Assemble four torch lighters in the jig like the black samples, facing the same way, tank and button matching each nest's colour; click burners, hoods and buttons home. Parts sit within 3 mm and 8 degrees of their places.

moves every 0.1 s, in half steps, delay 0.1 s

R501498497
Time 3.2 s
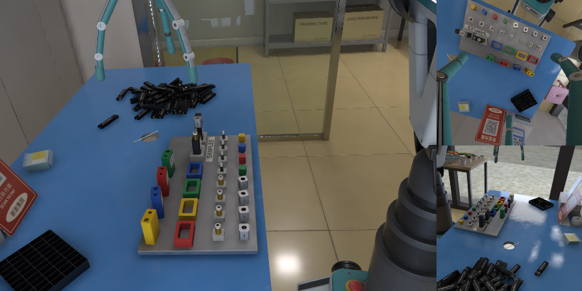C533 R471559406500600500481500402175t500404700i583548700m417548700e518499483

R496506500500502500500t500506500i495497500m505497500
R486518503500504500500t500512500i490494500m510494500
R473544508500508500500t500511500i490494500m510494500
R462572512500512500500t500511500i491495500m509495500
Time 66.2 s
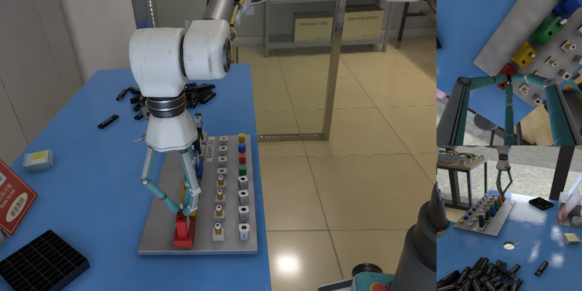C533 R479618377500600499599500514011t500488699i510505700m490506700e518532460

Rm498502500
Rt500499500
R501494497502502499500t500498500i501501500m499501500
R505480496502510499500
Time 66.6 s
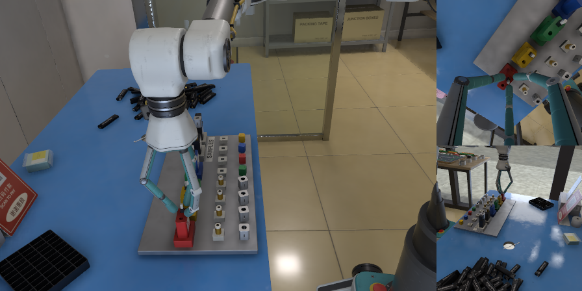C533 R479618377500600499599500514019t500484699i514508700m487508700e518532460

R509464497500520500500e501476502
R521462494500530500500
R533470492500538500500
R543490490500542500500
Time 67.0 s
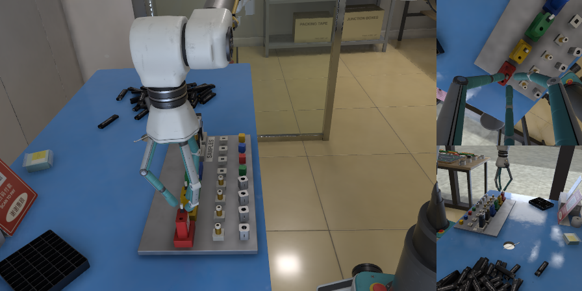C533 R481614377500600499600500502021t500483699i515509700m486508700e518529460

R543506490500546500500
R543518490502546499500
R541526489502546499500
R540532487500546500500
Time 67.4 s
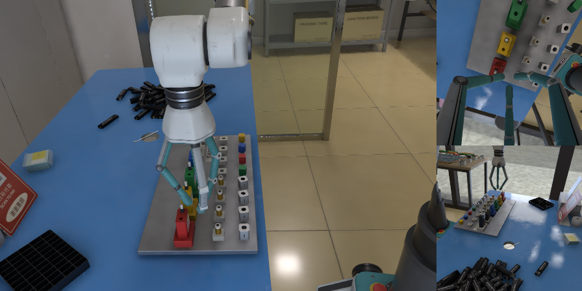C533 R488615376500600500597500477021t500483699i515509700m486508700e518529462

R540536487500544500500
R535540491500542500500
R530540493500536500500
R519530495
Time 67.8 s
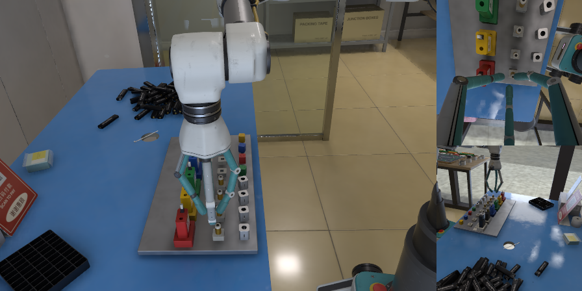C533 R494621374500600500589500454021t500483699i515509700m486508700e518533461

R511516496500512500500
hold
hold
hold
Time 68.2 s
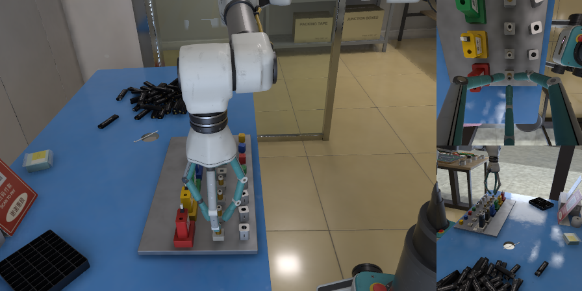C533 R495624374500600500585500447021t500483699i515509700m486508700e518535461

hold
R501510497e500502500
R501522497e499508498
R501528497
R502526499
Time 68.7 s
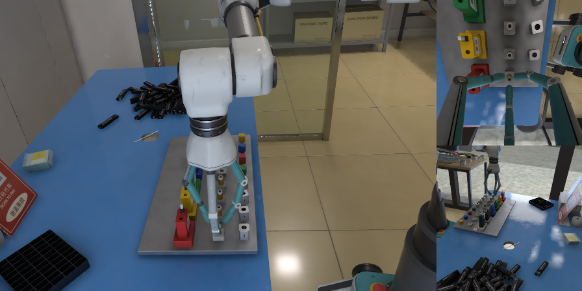C533 R495626374500600500585500447021t500483699i515509700m486508700e518536461

R502516499
hold
hold
Rt500502500i497498500m503498500
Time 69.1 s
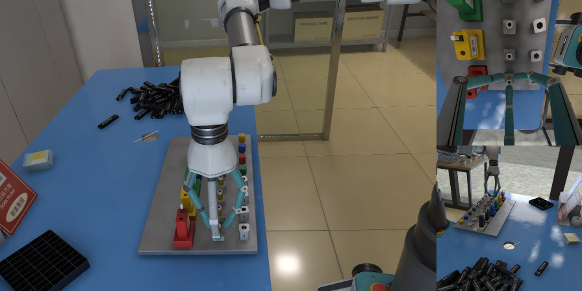C533 R495629374500600500585500447021t500483699i515509700m486508700e518537461

Rt500504500i495497500m504497500
Rt500504500i495497500m504497500
Rt500504500i495497500m505497500
Rt500504500i495497500m505498500
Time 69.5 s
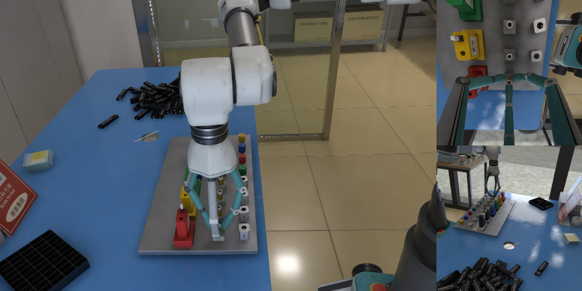C533 R495629374500600500585500447011t500487699i510506700m490505700e518537461

Rt500501500i499499499m501500499
Rt500503499i494496497m506497497
Rt500506497i490494495m510494495
Ri490495496m510495496
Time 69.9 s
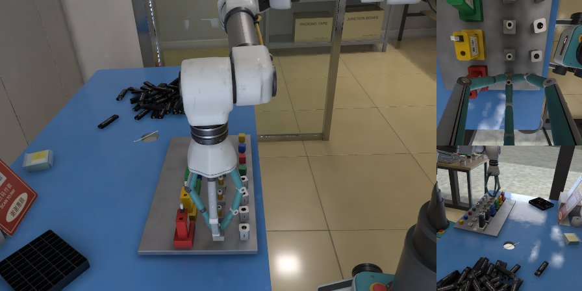C533 R495629374500600500585500447009t500488699i509505700m491505699e518537461

Rt500506498m509495497
hold
hold
R499482498
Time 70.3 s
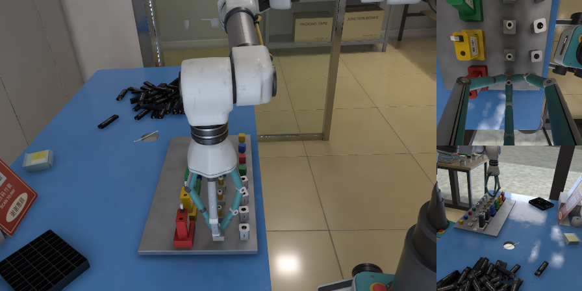C533 R495629374500600500585500447008t500489699i508505699m491505699e518537461

R495464498
R474442495
R454430491
R434426490
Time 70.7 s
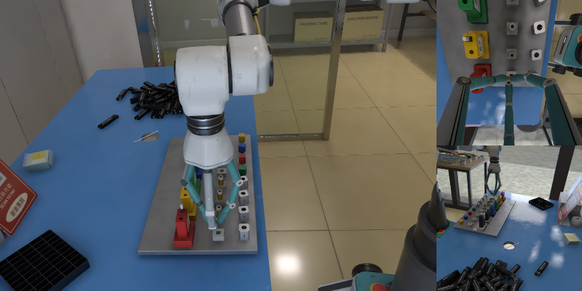C533 R494625374500600500585500447008t500489699i508505699m491505699e518535461

R426432491
R433454493
R448476492
R468492495
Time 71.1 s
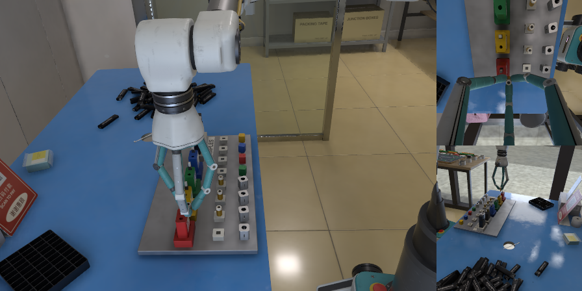C533 R482614373500600500585500447008t500489699i508505699m491505699e517530457

hold
hold
hold
hold
R501502497
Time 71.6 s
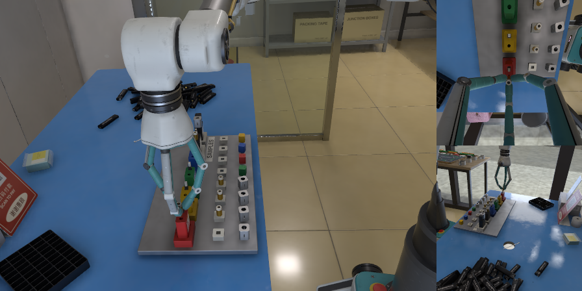C533 R479613372500600500585500447008t500489699i508505699m491505699e516530456

R501506497
R501510497e499502498
R501514497
R502514499
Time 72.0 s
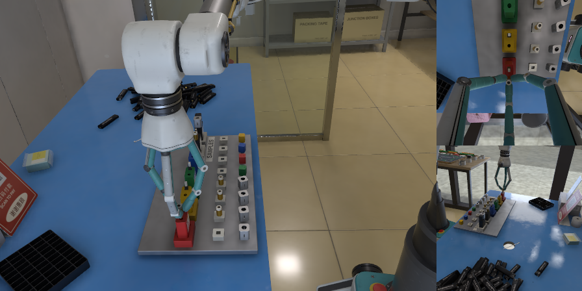C533 R479614372500600500585500447008t500489699i508505699m491505699e516530456

R502514499
hold
hold
R501500497
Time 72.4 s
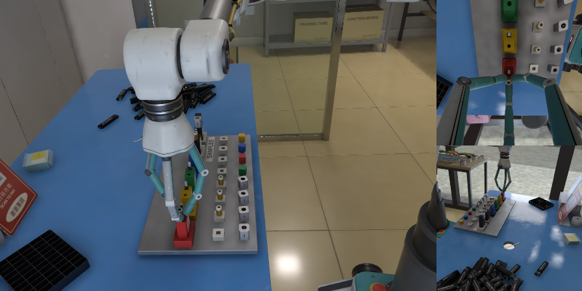C533 R479617372500600500585500447008t500489699i508505699m491505699e516531455

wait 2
Rt500503499i496498498m504497498
Rt500499500i500500501m500500501
Ri501500500m499501500
Rt500498500i501501500m499501500
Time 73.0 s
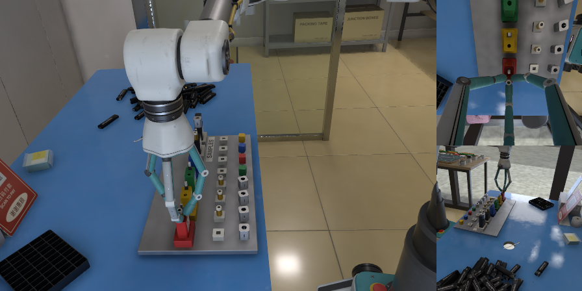C533 R479617372500600500585500447009t500488699i509505700m490505700e516531455

Rt500498500i502501499m498501499
Rt500497500i502502500m498501500
Ri504502500m496502500
Rm497502500
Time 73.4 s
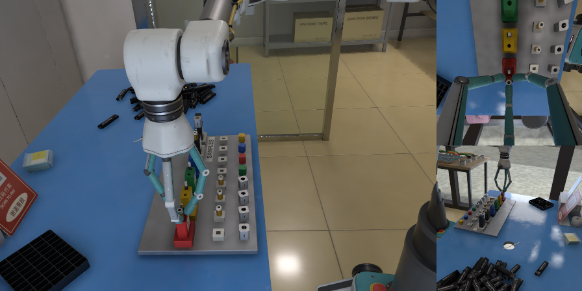C533 R479617372500600500585500447015t500485699i511507699m488506699e516531455

Ri503501500
Rt500499500
R504488500
R508470505
R523466517
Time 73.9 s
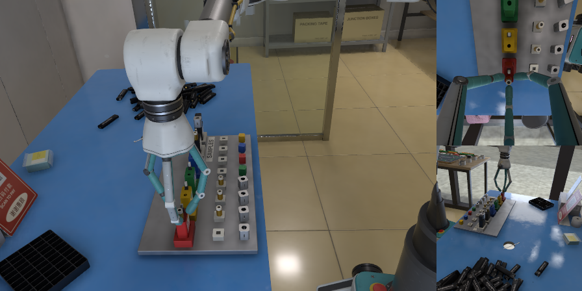C533 R479617372500600500585500447021t500483699i515508700m485508699e516531455

R545482535
R566512550500502500500
R576540561
R574554560e528524569
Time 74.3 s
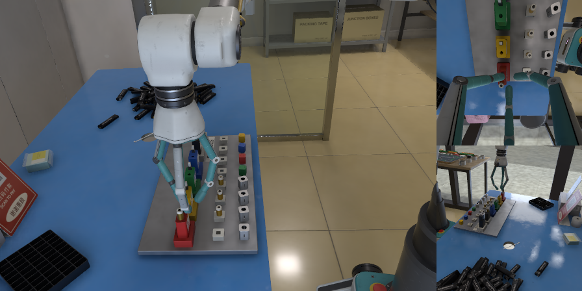C533 R483613376500600500585500447021t500483699i515508700m485508699e518529462

R560556548
R541542530
R525526514
hold
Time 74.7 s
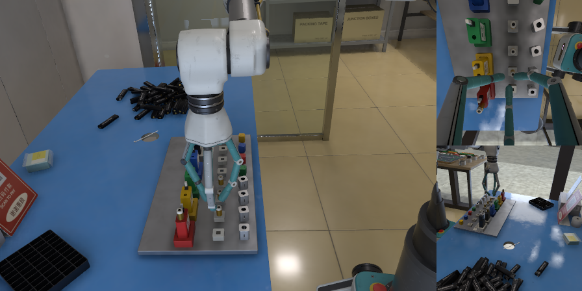C533 R494622385499600499585500447021t500483699i515508700m485508699e522533472

hold
hold
R501498497500502500500
hold
hold
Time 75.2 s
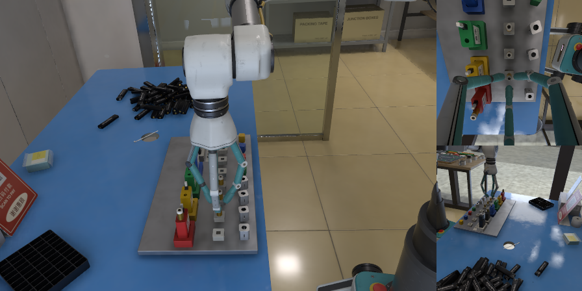C533 R496624386500600500584500446021t500483699i515508700m485508699e523534473

R501510497
R501520497
R501526497
R499524498
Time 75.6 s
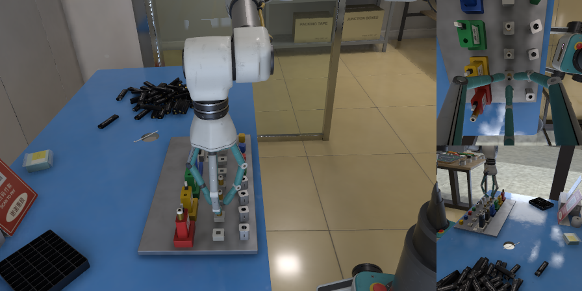C533 R496625386500600499584500446021t500483699i515508700m485508699e523535472

hold
R502508499
hold
Rt500502500i497499500m502499500
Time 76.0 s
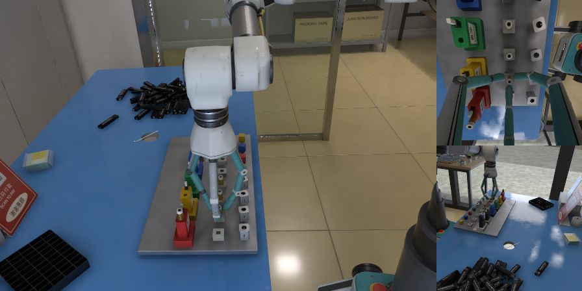C533 R496629386500600499584500446021t500483699i515508700m485508699e523537472

Rt500504500i495498500m504498500
Rm504498500
Rt500504500i496497500m504498500
Rt500504500i496497500m504498500
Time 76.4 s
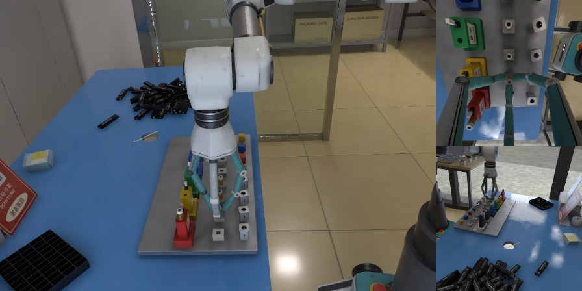C533 R496629386500600499584500446013t500487699i511506700m489506699e523537472

Rt500504500i496497500m504498500
Rt500501499i496498498m503498498
Rt500505498i491495496m508495496
Rt500506498m509495496
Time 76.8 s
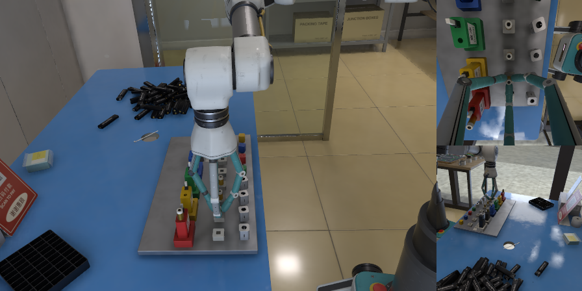C533 R496629386500600499584500446009t500488699i509505700m490505699e523537472

Rt500506498
Rm508496497
hold
hold
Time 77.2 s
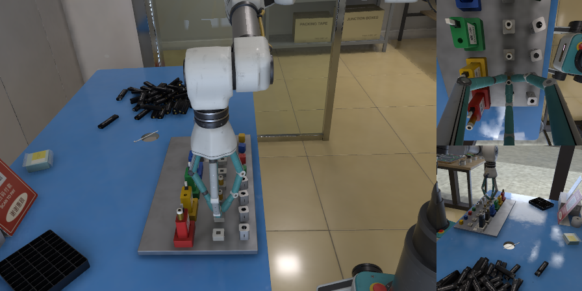C533 R496629386500600499584500446008t500489699i508505699m491505699e523537472

R499482498
R496464500
R477442502
R455430506
R434426507
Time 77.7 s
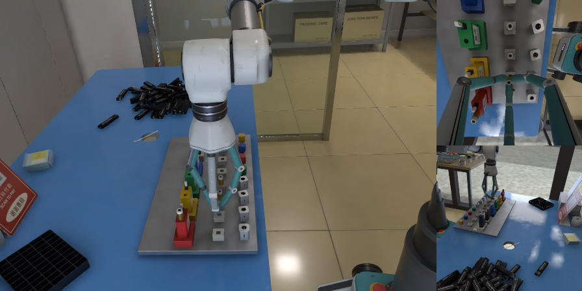C533 R495625386500600500584500446008t500489699i508505699m491505699e523535473

R424430509
R433452508e495472487
R447476507
R470492505
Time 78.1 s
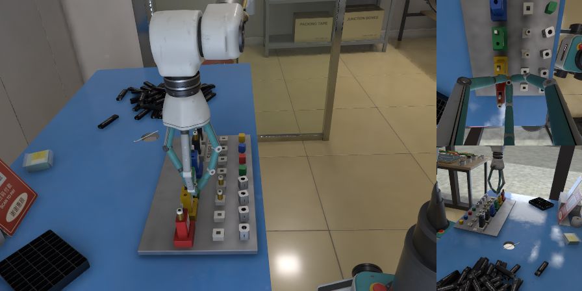C533 R483614388500600499584500446008t500489699i508505699m491505699e522529471

R484498502
hold
R499498498
hold
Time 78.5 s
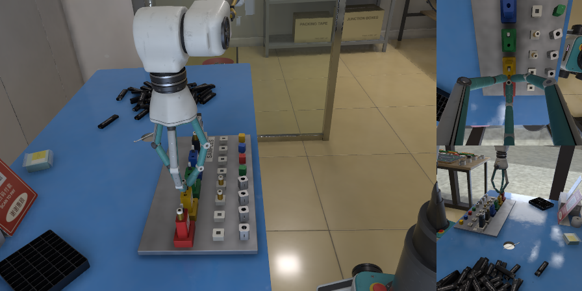C533 R479613389500600499584500446008t500489699i508505699m491505699e522528470

hold
R501502497
R501506497
R501510497
R501512497
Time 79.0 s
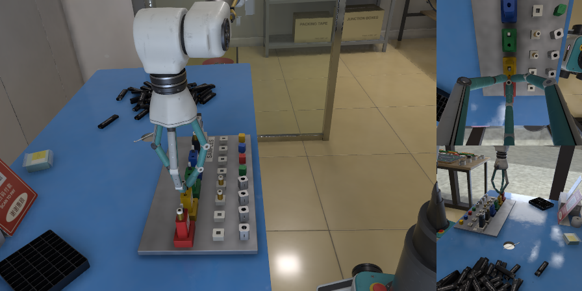C533 R479614389500600499584500446008t500489699i508505699m491505699e522528470

R504514499
R504514499
hold
R501506497
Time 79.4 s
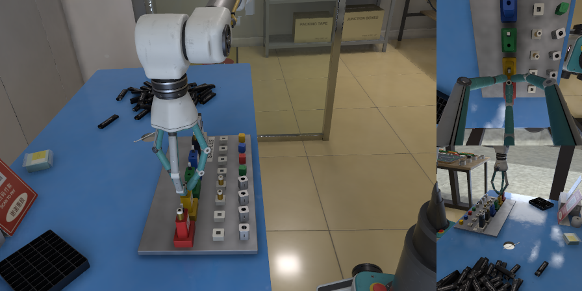C533 R479616389500600500584500446008t500489699i508505699m491505699e522530470

hold
Ri493494496m507495497
hold
hold
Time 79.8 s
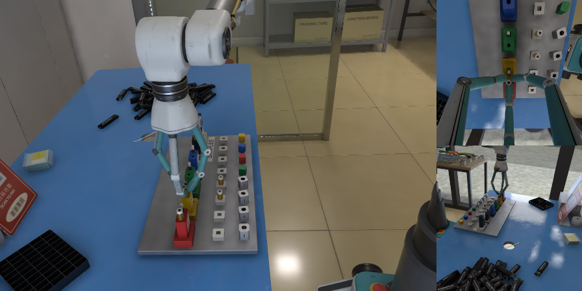C533 R479617389500600499584500446008t500489699i508504699m491505699e521530470

Rt500503499i496498499m504498499
Rt500501500i500500501m500501500
Rt500499500i501501500m499501500
Rt500498500i501501500m499501500
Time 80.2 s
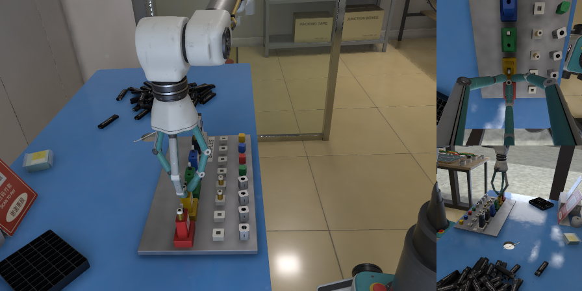C533 R479617389500600499584500446010t500488699i509505700m490506699e521530470

Rt500498500i502501500m498501500
Rt500497500i502501500m497501500
Rt500498500i503502500m497501500
Rt500498500i503502500m498501500
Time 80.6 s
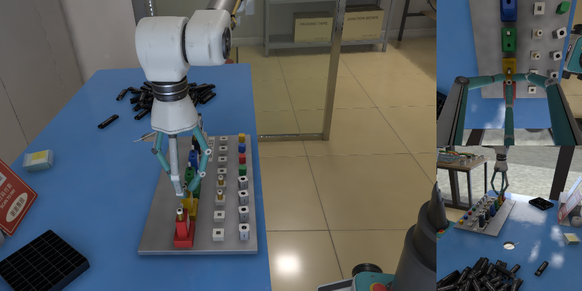C533 R479617389500600499584500446016t500485699i511507700m487507699e521530470

hold
Rm499501500
R504488500
R510470503
R523466511
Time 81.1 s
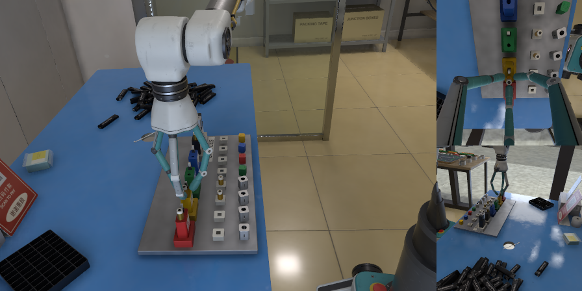C533 R479617389500600499584500446020t500484699i514508700m486508699e522530470

R543480523502498499500t500499500
R562510535
R576540544
R575556542e532526558
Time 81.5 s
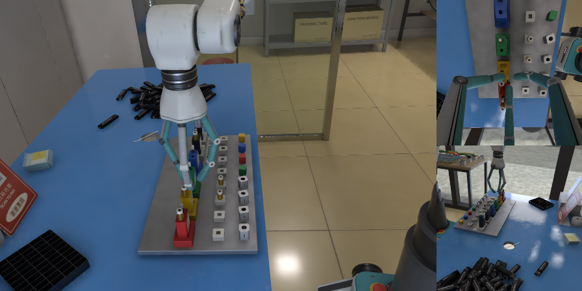C533 R485614392500600500584500446021t500483699i514508700m486508699e524528475

R561558533
R542544521
hold
R511510502500498500500
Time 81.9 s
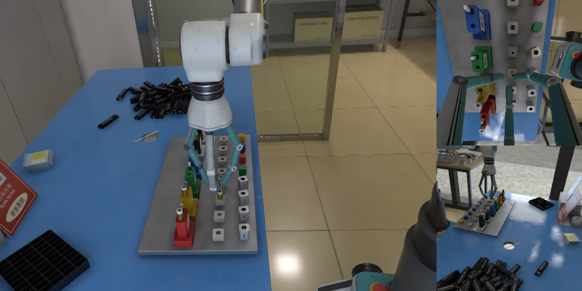C533 R494622398500600500584500446021t500483699i514508700m486508699e528533482

hold
hold
R501498497500500500500
R501500497
R501510497
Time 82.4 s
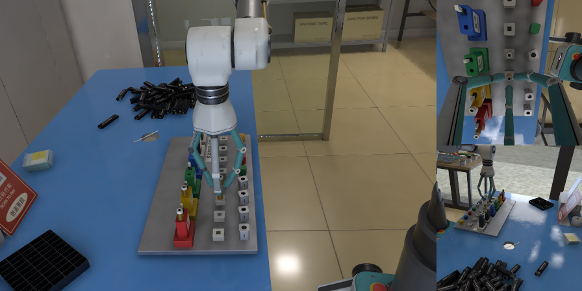C533 R496624399500600500585500447021t500483699i514508700m486508699e529533483

R501520497
R501526497
R501524497
R501516497
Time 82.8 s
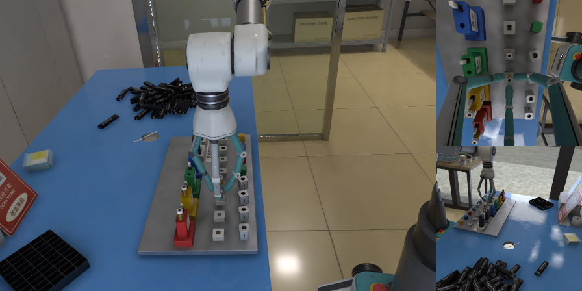C533 R496627399500600500585500447021t500483699i514508700m486508699e528535482

hold
hold
Rt500502500i497498500m502499500
Rt500504500i495497500m504498500
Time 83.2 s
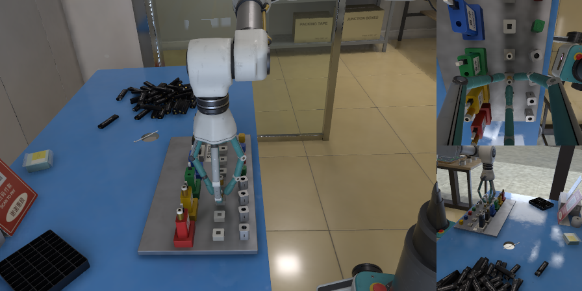C533 R496629399500600500585500447021t500483699i514508700m486508699e528536482

Rm504498500
Rt500504500i495497500m504498500
Rt500504500i495497500m504498500
Ri499500500m504497500
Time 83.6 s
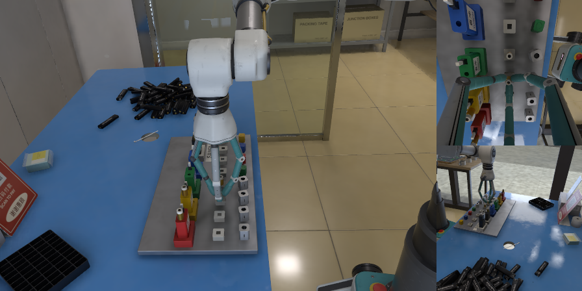C533 R496629399500600500585500447010t500488699i509505700m490506700e528537482

Rt500502499i495497497m504497498
Rt500506498i490494495m509495496
Rt500504498i493496497m506497497
hold
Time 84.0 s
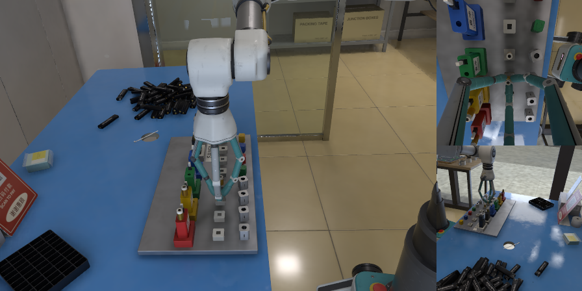C533 R496629399500600500585500447008t500488699i508504699m491505699e528536482

hold
hold
R500482500
R496464501
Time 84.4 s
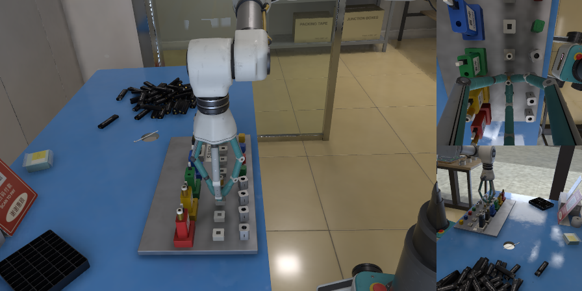C533 R496629399500600500585500447008t500488699i508504699m491505699e528537482

R476442509
R454430519
R433426527
R426430532e501460504
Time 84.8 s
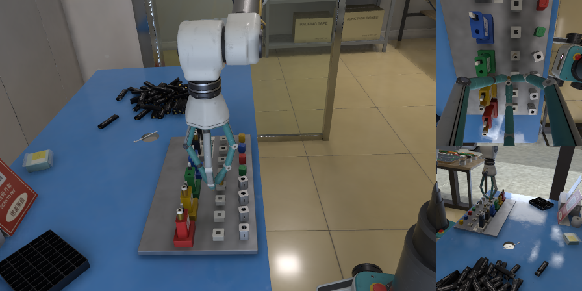C533 R493622400500600500585500447008t500488699i508504699m491505699e529533483

R436452528e500472500
R450476521e499486498
R470492511
hold
